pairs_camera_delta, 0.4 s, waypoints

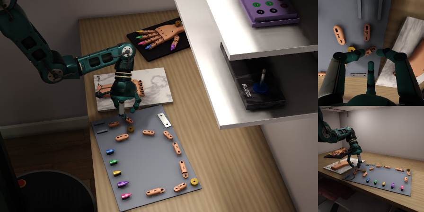R -126 21 1837, 2 71 70, 15 -70 70, 33, tips 0 -25 152, 21 12 152, -21 12 153. Base. Camera 1389, 0 -70 -72

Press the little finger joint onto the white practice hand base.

position x=-2 y=+13 z=+13 rotation rx=+0.0 ry=-0.2 rz=-0.2 grip=-1 thumb thumb_x=+0 thumb_y=+0 thumb_z=+0 index index_x=+0 index_y=+0 index_z=+0 middle middle_x=+1 middle_y=+0 middle_z=+0 | base forward=+0 left=+0 turn_left=+0.0
